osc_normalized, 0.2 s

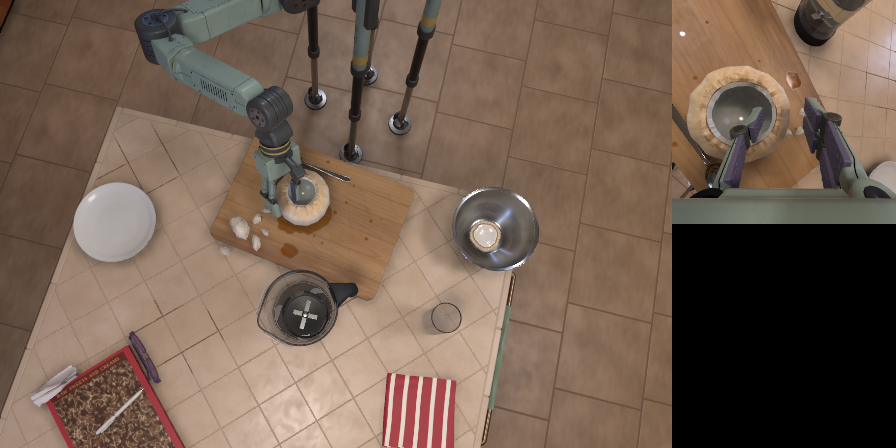R 519 469 124, 21 46 -86, 95 10 29, 51. Camera 601 824 1335, -12 -20 -97, -86 51 0

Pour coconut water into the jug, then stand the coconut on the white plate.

[0.020, 0.043, -0.085, 0.000, 0.000, 0.000, 0.16]
